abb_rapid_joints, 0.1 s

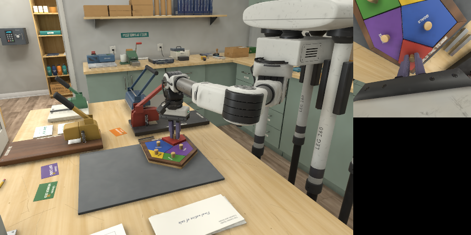R joints -41 96 87 132 83 89 44, 565 -150 50, 0 1 -100, 72 -70 0, 14. Torso joints 637. Base. Camera 912 679 477, -37 -86 -36, -92 40 -2
MoveAbsJ [-41.3,96.4,86.5,131.7,83.1,88.6,43.5], vmax, fine, tool0;
g_MoveTo 13.9;
Set_torso [636.7];
Set_base [0.0,0.0,0.0];

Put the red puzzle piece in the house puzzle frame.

MoveAbsJ [-41.2,96.0,87.4,131.8,84.0,88.2,43.4], vmax, fine, tool0;
g_MoveTo 0.2;
Set_base [-0.1,0.1,0.0];
